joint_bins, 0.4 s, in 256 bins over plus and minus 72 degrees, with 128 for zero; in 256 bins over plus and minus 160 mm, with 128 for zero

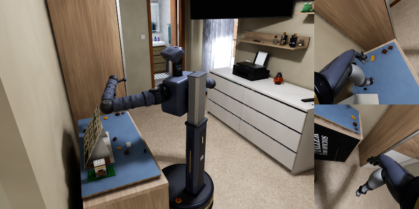R joints -21 66 29 133 77 -73 0, 388 -333 933, 0 0 -100, 86 50 0, 96, tips 15 -12 123, 21 106 124, 4 106 125, -13 107 122, -28 104 102. L joints 79 57 -65 112 69 -78 37, 547 221 1020, -1 0 -100, -96 28 0, 56, tips 15 -11 124, 24 -82 125, 6 -82 125, -10 -40 66, -21 -39 59. Torso joints 650. Base. Camera -814 1254 1681, 60 -70 -40, -77 -63 -5

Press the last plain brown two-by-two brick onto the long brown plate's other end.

128 128 128 128 128 128 128 255 128 128 128 128 128 128 128 128 128 128 128 128 128 128 128 126 91 117 96 101 125 154 150 128 128 128 128 128 128 128 128 128 128 128 128 128 128 128 128 128 128 128
